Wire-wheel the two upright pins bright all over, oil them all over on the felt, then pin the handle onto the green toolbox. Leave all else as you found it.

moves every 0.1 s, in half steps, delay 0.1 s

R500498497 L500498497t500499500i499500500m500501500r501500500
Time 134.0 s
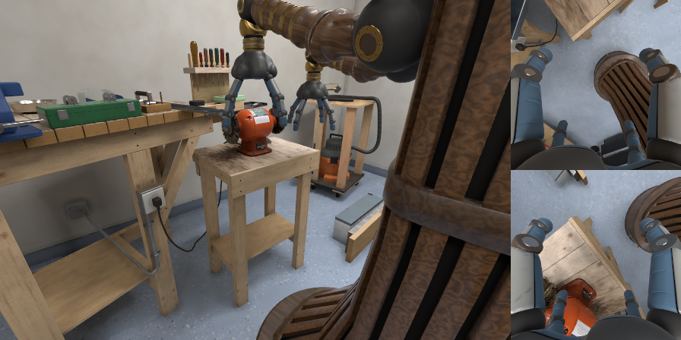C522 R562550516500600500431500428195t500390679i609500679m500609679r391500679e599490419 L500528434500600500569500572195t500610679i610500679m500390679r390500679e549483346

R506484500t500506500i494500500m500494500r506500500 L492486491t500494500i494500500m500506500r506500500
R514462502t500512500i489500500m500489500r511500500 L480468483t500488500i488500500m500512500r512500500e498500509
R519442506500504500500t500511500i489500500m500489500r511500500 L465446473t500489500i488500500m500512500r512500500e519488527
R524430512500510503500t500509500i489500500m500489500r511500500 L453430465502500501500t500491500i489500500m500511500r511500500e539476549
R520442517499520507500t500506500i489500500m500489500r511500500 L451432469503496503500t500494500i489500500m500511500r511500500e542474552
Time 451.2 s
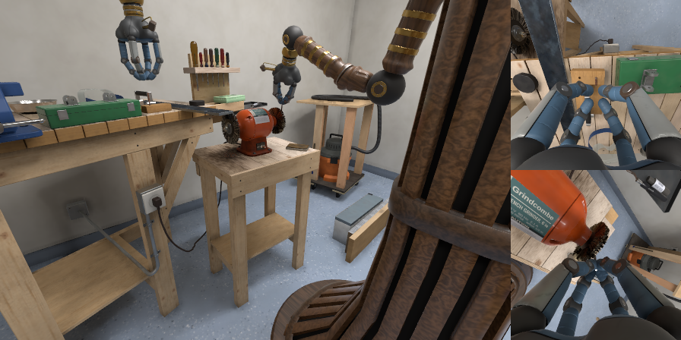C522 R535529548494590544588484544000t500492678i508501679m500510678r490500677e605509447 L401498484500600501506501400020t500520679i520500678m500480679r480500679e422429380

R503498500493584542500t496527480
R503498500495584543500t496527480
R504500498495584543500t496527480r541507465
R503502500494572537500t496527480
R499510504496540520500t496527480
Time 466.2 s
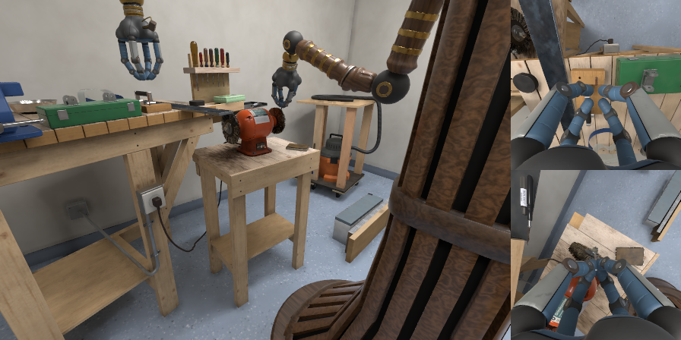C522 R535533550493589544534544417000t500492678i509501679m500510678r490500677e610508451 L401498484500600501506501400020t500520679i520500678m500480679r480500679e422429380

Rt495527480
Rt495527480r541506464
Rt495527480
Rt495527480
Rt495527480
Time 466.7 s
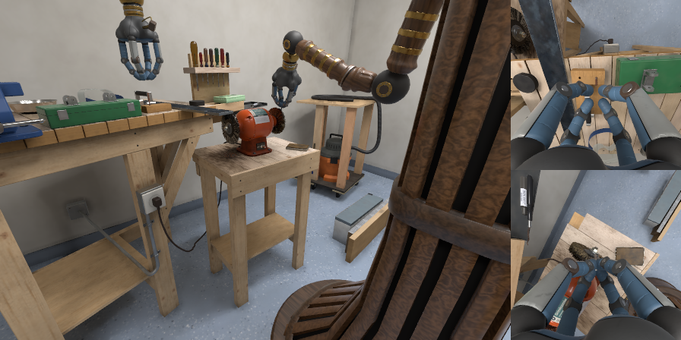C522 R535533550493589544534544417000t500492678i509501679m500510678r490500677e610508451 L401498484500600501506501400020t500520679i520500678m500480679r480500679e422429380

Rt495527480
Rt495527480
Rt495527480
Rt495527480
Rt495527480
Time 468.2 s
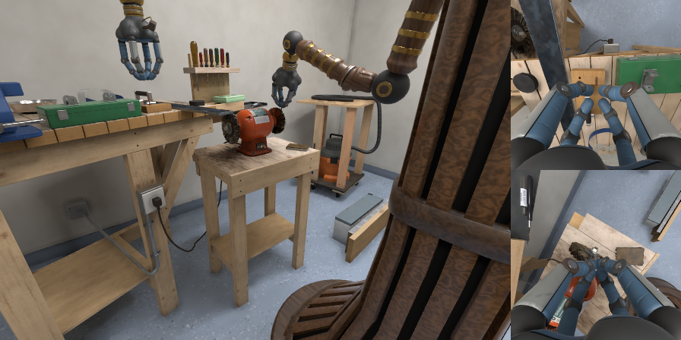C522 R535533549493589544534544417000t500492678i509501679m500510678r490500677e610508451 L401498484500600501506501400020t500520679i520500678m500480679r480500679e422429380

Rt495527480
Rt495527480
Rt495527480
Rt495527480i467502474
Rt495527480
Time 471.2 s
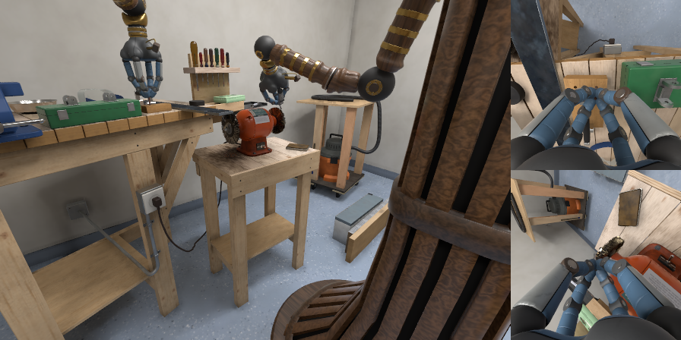C522 R529528542527575561408539492000t500492678i508501679m499510678r490500677e599507452 L401513484500600500506500400002t500510679i511500680m500488680r490500680e425436382

R502498501526572559500t495527480 Lm500536473
R503500500526572559500t495527480
R501500498526570559500t495527480
R501500498526570559500t495527480r540505466
R503500500525570558500t495527480
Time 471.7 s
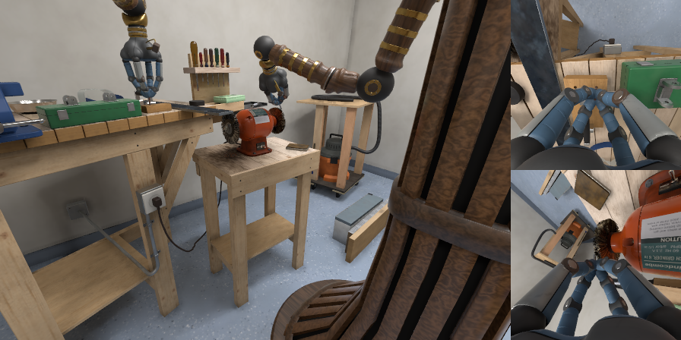C522 R529528543527574561421480558000t500492678i508501679m499510678r490500677e598507450 L401513484500600500506500400000t500508679i510501679m500490680r492500679e425436382

R503500500525570558500t495527480
R503498500526570559500t495527480
R503498500526570559500t495527480
R501500498525572560500t495527480
R503500500525572560500t495527480
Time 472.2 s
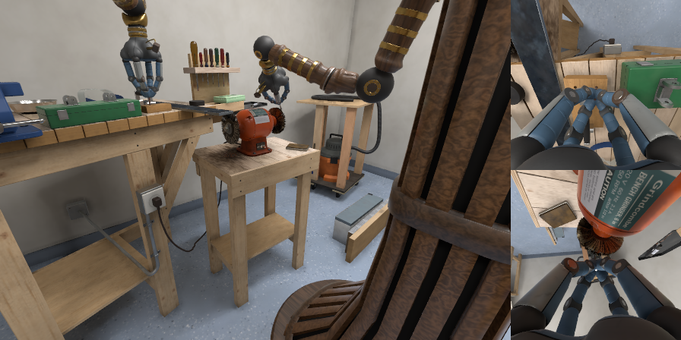C522 R529528543527574561497437578000t500492678i508501679m499510678r490500677e596507449 L401513484500600500506500400000t500508679i510501679m500490680r492500679e425436382

R502498501525570558500t495527480
R502498501525570558500t495527480 Li468498475m501536473r533499475
R502498501526572559500t495527480
R504500501526572559500t495527480e498498506
R503500500526570559500t495527480
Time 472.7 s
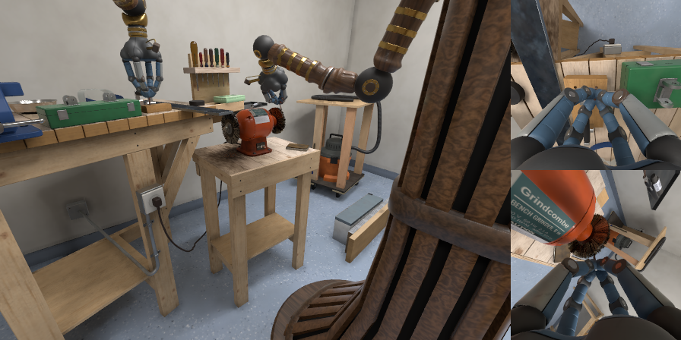C522 R529528543527575560575444535000t500492678i508501679m500510678r490500677e595507448 L401513484500600500506500400000t500508679i510500679m500489680r492500679e425436382

R504500501526570559500t495527480
R503500500526570559500t495527480
R502498501526572559500t495527480
R501494498519554545500t495527480r540505465
R501490496510524522500t495527480r540505466
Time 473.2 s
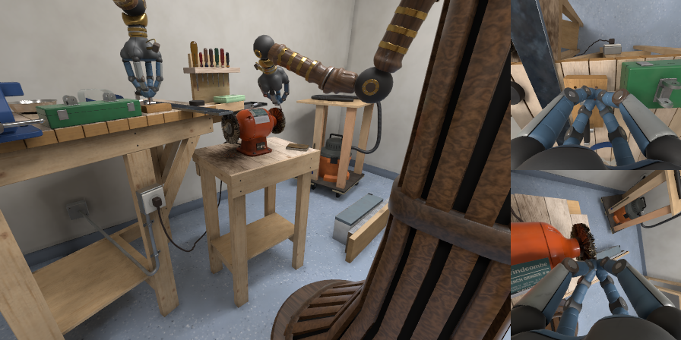C522 R529528543527575560594494466000t500492678i508501679m500510678r490500677e594507447 L401513484500600500506500400000t500508679i510500679m500489680r492500679e425436382

R500482487t495527480r540505465
R497470479500500500500t495525482i470502478m495455459r538505469
R498468477t495520487i478502485m495461467r531506476
R499474483t496519488i480502487m494463469r530506477
R501486490t496519488r534506473
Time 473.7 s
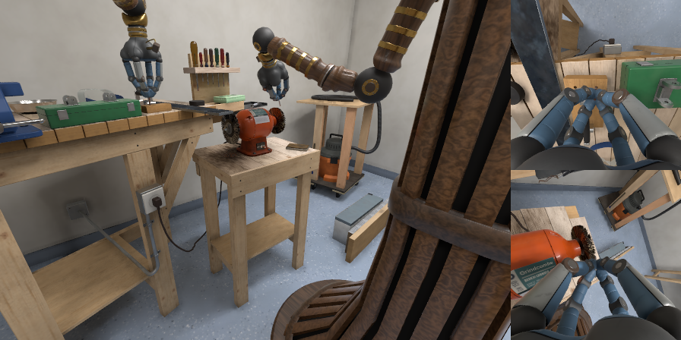C522 R528522538526575561592500461000t500491678i509501679m499510678r490500677e594507446 L401513484500600500506500400000t500508679i510500679m500489680r492500679e425436382

Rt496519487m495460465r535505471 L503498500
Rt495521486i473503481m509466474r528501479
Rt500522485i468501477m507469478r528502479
hold
R503498500i470501479m508469477
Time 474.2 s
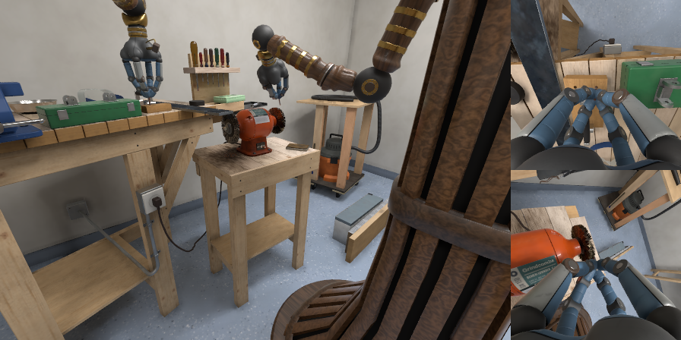C522 R528521538527575561592499461000t500492678i509504679m491507677r491496676e593507446 L401513484500600500506500400000t500508679i510500679m500489680r492500679e425436382

Ri472499479
Ri473497480m512470477 L504496501
Ri473496480m511471478 Lt500478485m501537472r533498476
hold
hold
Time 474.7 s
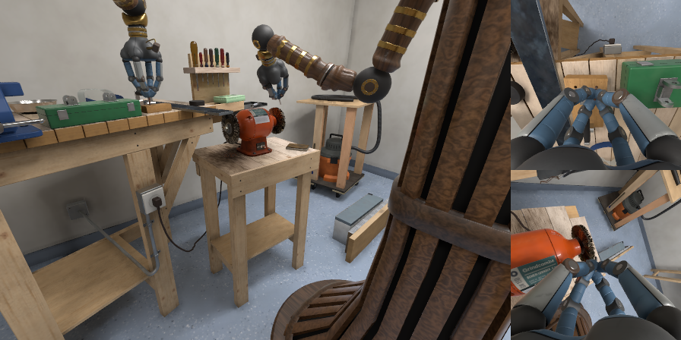C522 R527521538527575561592499461000t500493678i506506677m488507677r489495677e593507446 L401513484500600500506500400000t500508679i510500679m500489680r492500679e425436382

hold
hold
hold
Ri476496483m513469477
hold
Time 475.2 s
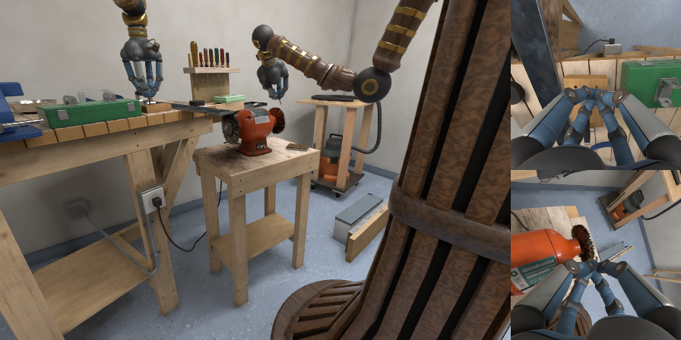C522 R527521538527575561592499461000t500494677i505506677m487507676r489493677e593507446 L401513484500600500506500400000t500508679i510500679m500489680r492500679e425436382

Ri477495484
Li467497475m502537472
hold
Ri478495484
Ri478494484m514469476
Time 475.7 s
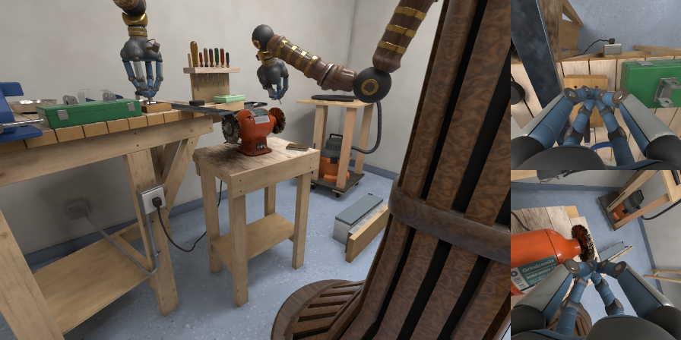C522 R527521538527575561592499461000t500494677i504505677m486507676r488493678e593507446 L401513484500600500506500400000t500508679i510500679m500489680r492500679e425436382

hold
hold
hold
Ri479493485m516470477
hold
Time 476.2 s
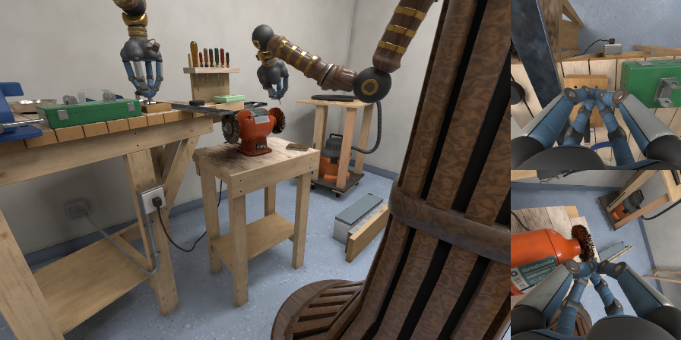C522 R527521538527575561592499461000t500495677i503506676m485506675r489492677e593507446 L401513484500600500506500400000t500508679i510500679m500489680r492500679e425436382

Ri474495479m517470478
Rm518470478
hold
Ri476495480m519471478
Rt500519486i474495478m520469476r531509477
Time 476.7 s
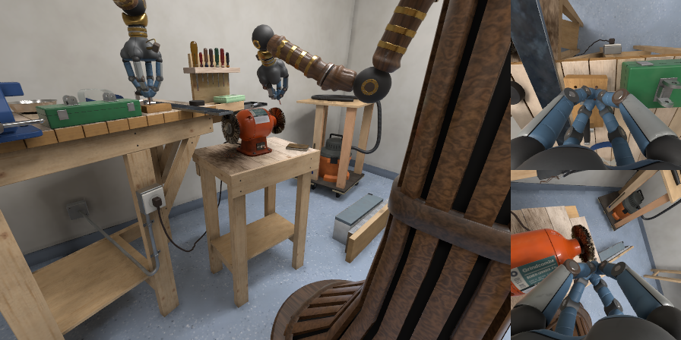C522 R527521538527575561592499460000t500496676i501505675m484505675r490491677e593507446 L401513484500600500506500400000t500508679i510500679m500489680r492500679e425436382

Rt500518487i476495480m520471478r530509479
Ri476495481m521471478
Rm521472479
Rm521471478
Rm522471478 Lt500479486m501538471r532498476
